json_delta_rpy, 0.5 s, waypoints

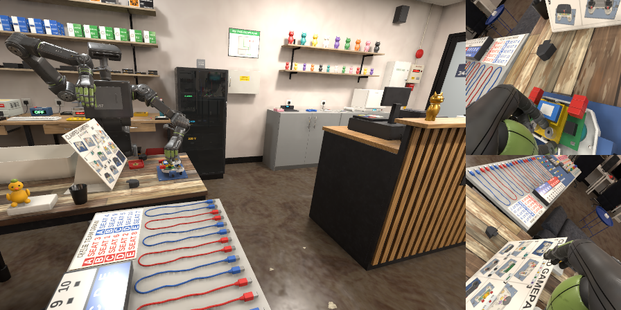R 425 -44 1106, 0 0 -100, 100 0 0, 96, tips 15 -12 123, 21 106 124, 4 106 125, -13 107 122, -28 104 102. L 566 311 805, -1 1 -100, -72 69 1, 9, tips 15 -29 124, 15 -62 125, 6 -44 74, -10 -40 66, -22 -39 60. Base. Camera 1747 137 1244, -86 40 -32, 41 91 4

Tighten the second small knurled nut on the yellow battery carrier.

{"right": {"position": {"x": -0.8, "y": -0.1, "z": 0.5}}, "left": {"position": {"x": -4.1, "y": 1.9, "z": -0.5}, "rotation": {"roll": 0.2, "pitch": -0.3, "yaw": 52.3}, "grip": 0.06, "thumb": {"thumb_x": 0.0, "thumb_y": -4.7, "thumb_z": -1.1}, "index": {"index_x": 0.7, "index_y": -0.8, "index_z": -1.1}, "middle": {"middle_x": -0.7, "middle_y": 0.1, "middle_z": -0.2}, "ring": {"ring_x": 0.0, "ring_y": 0.0, "ring_z": -1.0}, "little": {"little_x": 0.2, "little_y": 0.1, "little_z": -1.0}}, "base": {"forward": -0.1, "left": -0.2, "turn_left": 0.0}}
